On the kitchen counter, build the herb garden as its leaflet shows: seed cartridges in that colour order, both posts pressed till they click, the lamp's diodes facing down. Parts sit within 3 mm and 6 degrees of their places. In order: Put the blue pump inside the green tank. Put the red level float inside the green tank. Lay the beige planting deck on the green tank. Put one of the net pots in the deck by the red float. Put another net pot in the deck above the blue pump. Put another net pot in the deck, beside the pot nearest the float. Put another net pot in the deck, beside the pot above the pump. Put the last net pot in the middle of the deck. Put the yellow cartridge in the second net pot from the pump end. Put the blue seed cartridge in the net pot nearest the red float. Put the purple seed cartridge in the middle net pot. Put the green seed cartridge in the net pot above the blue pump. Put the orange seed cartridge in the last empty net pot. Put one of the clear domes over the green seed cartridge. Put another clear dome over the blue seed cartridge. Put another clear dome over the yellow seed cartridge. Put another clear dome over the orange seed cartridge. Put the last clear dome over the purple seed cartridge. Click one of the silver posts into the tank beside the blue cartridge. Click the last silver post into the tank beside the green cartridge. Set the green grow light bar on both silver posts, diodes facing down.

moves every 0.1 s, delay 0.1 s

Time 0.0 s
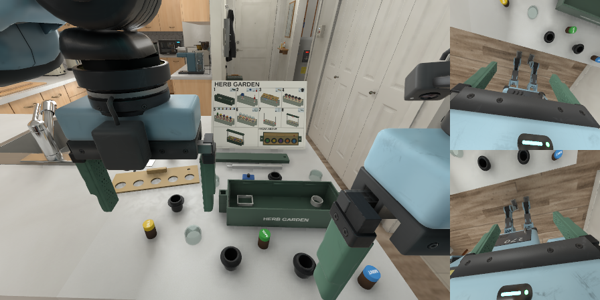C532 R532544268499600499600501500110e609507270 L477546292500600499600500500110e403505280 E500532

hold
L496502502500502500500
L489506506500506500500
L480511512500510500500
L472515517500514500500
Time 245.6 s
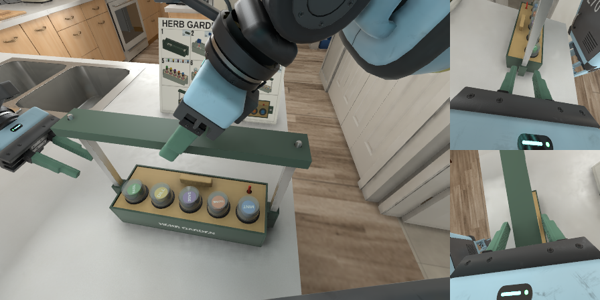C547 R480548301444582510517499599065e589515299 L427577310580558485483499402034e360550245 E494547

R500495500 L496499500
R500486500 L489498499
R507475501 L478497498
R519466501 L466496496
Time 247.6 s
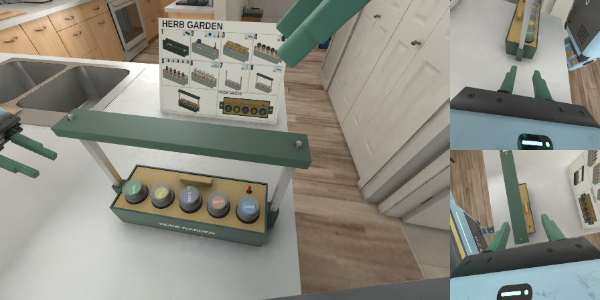C547 R513518304443582511517499599065e610512285 L410575308580558485483499402034e358549240 E494547

done
